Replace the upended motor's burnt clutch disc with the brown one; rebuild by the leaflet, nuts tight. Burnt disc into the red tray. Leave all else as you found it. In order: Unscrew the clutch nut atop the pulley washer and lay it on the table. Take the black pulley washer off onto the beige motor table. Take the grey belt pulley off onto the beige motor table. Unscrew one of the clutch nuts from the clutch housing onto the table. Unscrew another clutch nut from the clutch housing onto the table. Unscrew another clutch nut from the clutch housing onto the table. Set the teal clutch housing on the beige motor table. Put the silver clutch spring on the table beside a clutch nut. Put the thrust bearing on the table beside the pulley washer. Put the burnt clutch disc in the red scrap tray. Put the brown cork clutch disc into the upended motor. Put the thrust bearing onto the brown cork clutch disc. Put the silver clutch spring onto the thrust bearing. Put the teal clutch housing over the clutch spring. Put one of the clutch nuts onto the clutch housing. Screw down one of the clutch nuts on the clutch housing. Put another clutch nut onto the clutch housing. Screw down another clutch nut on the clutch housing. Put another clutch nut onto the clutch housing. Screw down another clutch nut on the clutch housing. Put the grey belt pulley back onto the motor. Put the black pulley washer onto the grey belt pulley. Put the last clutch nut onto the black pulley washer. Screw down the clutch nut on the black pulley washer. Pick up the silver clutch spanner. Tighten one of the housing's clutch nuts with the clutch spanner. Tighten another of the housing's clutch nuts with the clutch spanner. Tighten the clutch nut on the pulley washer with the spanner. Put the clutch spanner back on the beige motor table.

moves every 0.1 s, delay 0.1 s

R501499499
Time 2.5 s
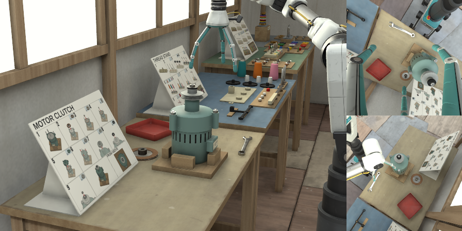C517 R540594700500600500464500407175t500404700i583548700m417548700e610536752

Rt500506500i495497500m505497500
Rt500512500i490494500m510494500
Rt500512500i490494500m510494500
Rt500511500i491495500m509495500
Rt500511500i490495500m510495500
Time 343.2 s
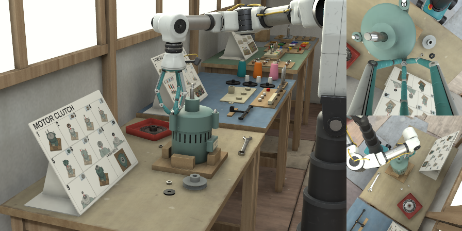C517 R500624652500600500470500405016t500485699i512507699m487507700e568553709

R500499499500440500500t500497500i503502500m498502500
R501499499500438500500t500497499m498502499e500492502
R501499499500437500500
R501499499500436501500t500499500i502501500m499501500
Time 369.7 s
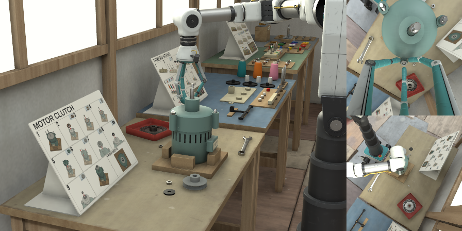C517 R513623687500600500402500518027t500480699i518510699m483510699e593544724

hold
Rt500502500i498499500m502499500
R500499499500502500500t500505500i496498500m504498500
R501499499500506500500
R501499499500515500500t500505500i496498500m504498500
R501500499500526500500t500505500i496498500m504498500
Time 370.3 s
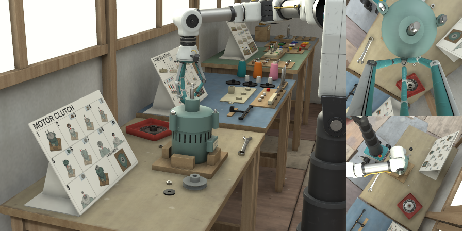C517 R513623687500600500402500521020t500484699i514508699m486508699e593544724

R500500498500540500500t500505500m504498500
R500499498500552500500t500499500i501500500m504498500
R500499499501560500500t500504498i496498498m503497498
R500500499500563500500t500509496i490495496m508494496e500500500
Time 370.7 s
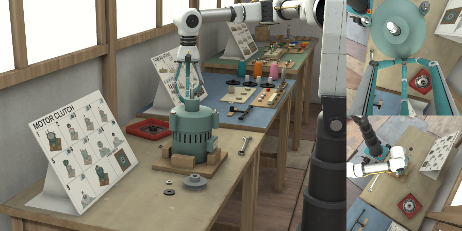C517 R513623687500600500420500560015t500486700i513507700m489507700e593545724

R500499498500564500500t500512496i487494496m510493495
R500499499500564500500t500512496i487494496m512492495
R501499499500564500500i488493496m513492495
R501499499500564500500
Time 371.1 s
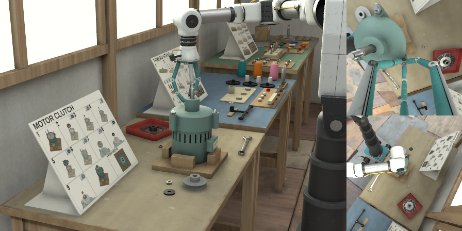C517 R513624687500600500475500597013t500487699i511507699m489506699e593545724

R501499499500563500500i489492496
R500499499500563500500
R500499499501564500500
R500499499501564500500e500499500
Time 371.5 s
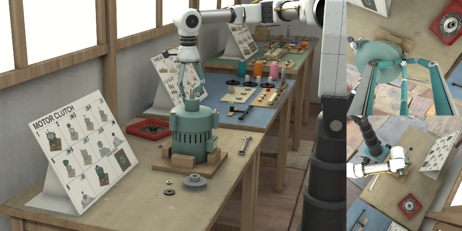C517 R513624687500600499559500581013t500487699i511506699m489506699e594547724

R500499499500564500500
R500499499500564500500
R500499499500564500500
R500499499500563500500i489491495m514491494
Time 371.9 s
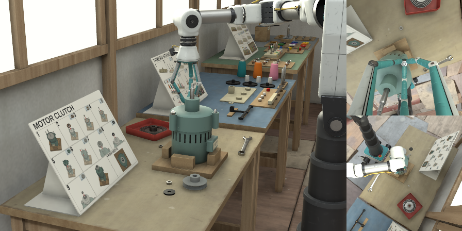C517 R513624687500600499599500516013t500487699i511507699m489507699e594547724

R500499499500563500500
R501499499501564500500
R501499499501564500500
R501499499500564500500e503501501
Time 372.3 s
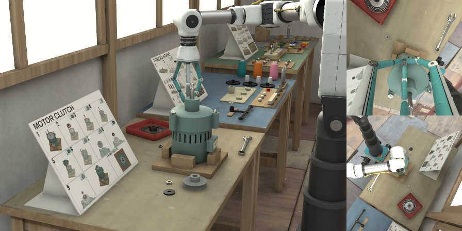C517 R513624687500600499581500442013t500488699i511507699m490507699e594548724

R501499499500564500500t500510497m513489494
R501499499500564500500
R500499499500563500500
R501499499500563500500
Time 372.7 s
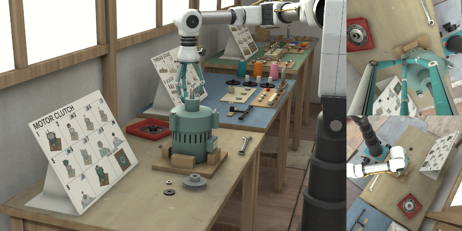C517 R513624687500600500516500401013t500488699i511507699m490507699e594549724

R501499499500564500500
R501499499500560500500e500499500
R501499499500542500500
R501499499500521500500
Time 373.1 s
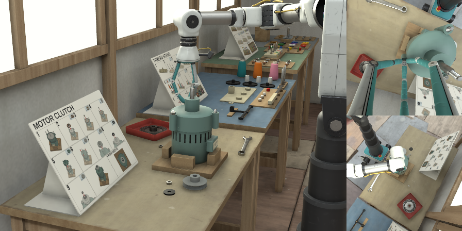C517 R513624687500600500443500418013t500487699i511506699m490506699e594550724

R501499499
hold
hold
R501499499500498500500t500508497i490494496m509493496
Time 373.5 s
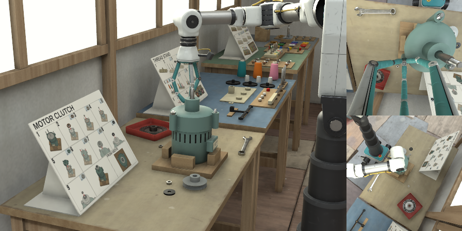C517 R513624687500600500429500430013t500487699i512506699m490506699e594549724

R501499499500494500500t500503499i497498499m503497499
R501499499500485500500t500499500i501500500m499500500
R501499499501475500500t500499500i501500500m499501500
R501499499501460500500t500498500i502500500m499501500
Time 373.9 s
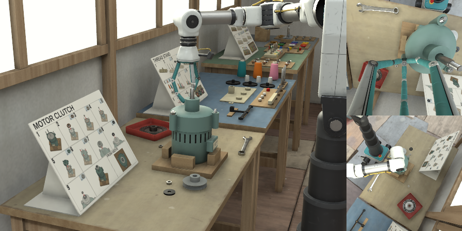C517 R513624687500600500437500422015t500486699i512507699m488507699e594549724

R500499499500447500500t500497500i502501500m498501500
R500499499500440500500t500495500i504502500m496503500
R500499499500437500500
R501499498500437500500m497502500
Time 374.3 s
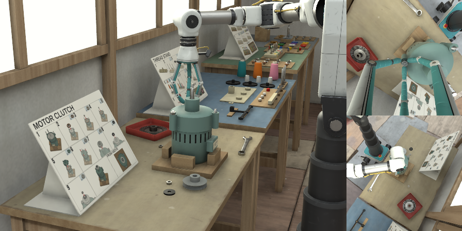C517 R513624687500600500495500400023t500482699i516509700m485509699e594549724

R501499498500436500500
R501499498500436500500
R501499499500436500500e501495501
R501499499500437501500
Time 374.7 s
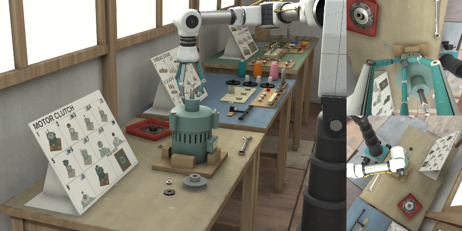C517 R513624687500600500567499426026t500481699i517510700m483510699e594549724

R500498499500437501500
R501499499500437500500
R500499499500436500500
R500499499500436500500
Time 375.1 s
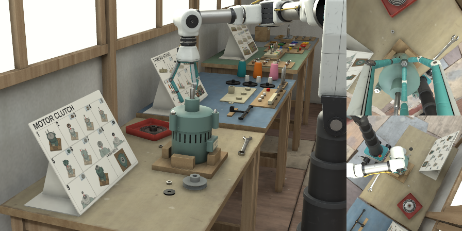C517 R513624687500600500600500494026t500481699i517510700m483510699e594547724

R500499498500436501500
R501499498500437501500
R501499498500437500500e501496501
R501499499500437500500
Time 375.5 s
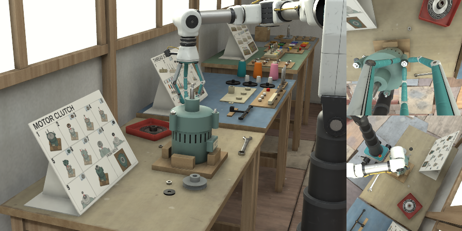C517 R513624687500600500575500566026t500481699i517510700m483510699e594547724

R500498499500436500500
R501499499500436500500
R501499499500436500500
R501499498500437500500
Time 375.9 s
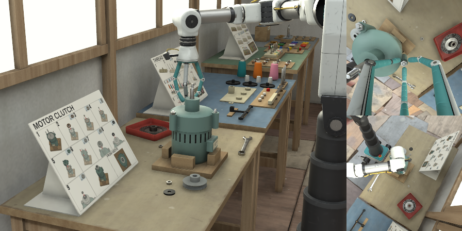C517 R513624687500600500506500600026t500481699i517510700m483510699e593546724

R501499498500437500500
R501499498500436500500
R501499499500436500500e501496501
R501499499500436500500
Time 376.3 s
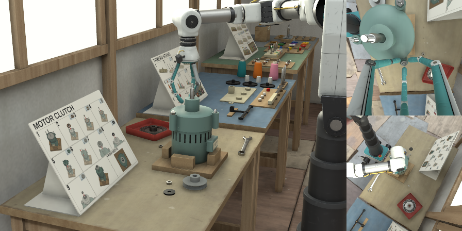C517 R513624687500600500434500575026t500481699i517510700m483510699e593546724

R500499499500440500500
R500499499500458500500
hold
hold
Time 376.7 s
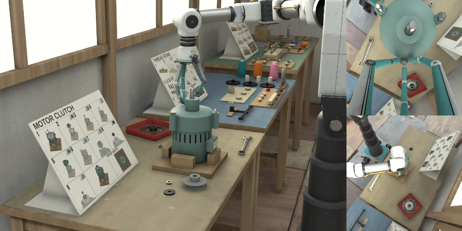C517 R513624687500600500402500521026t500481699i517510700m483510699e593544724

hold
R501499498
Rt500502500i497499500m502498500
R501499498500502500500t500504500i495498500m504497500
R501499499500506500500
R501499499500515500500t500504500i496497500m504498500
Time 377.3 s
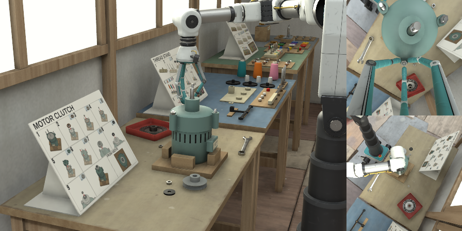C517 R513624687500600500402500519022t500483699i515509700m485509699e593544724

R501499499500525500500t500504500i496497500m504498500
R501499499500540500500t500504500i500499500m504498500
R501499499500553500500t500501500i497499499m501499499
R501499499501560500500t500505498i491496497m506495497e502500501
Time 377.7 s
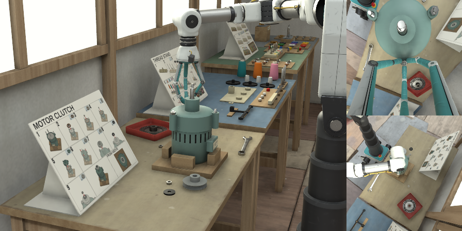C517 R513624687500600500411500546015t500486700i513507700m489507700e593545724

R500499499501563500500t500507497i487494495m509493496
R500499498501563500500t500509497i486494495m510493496
R501499499500564500500t500509497i486493495m511493496
R501499499500564501500t500511497i486492495m513493495
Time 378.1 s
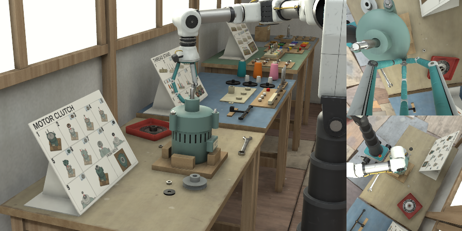C517 R513624687501600500466500594013t500486699i511506699m489506699e593545724

R501499499500564501500m514493495
R501499498500564500500i487492495e503500501
R501499499500563500500
R501499499500563500500
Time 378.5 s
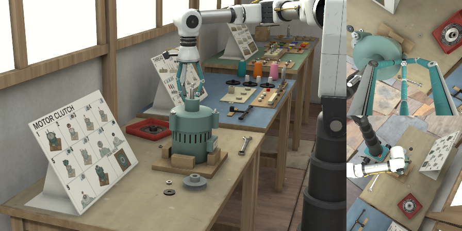C517 R513624687500600500543500590013t500487699i511506700m489506699e594546724

R501499499500564500500
R501499499500564500500
R501499499500564500500
R501498499501563500500
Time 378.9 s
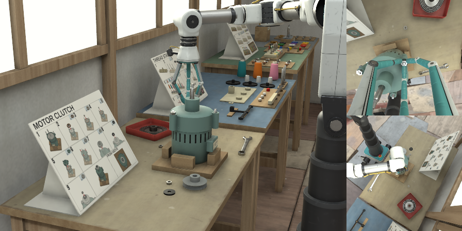C517 R513624687500600499594500534013t500487699i511506700m489506699e594547724

R501499499500564500500
R501499499500564499500e500500500
R501498499500564500500
R501498499500563500500t500507497i492494496m509495496
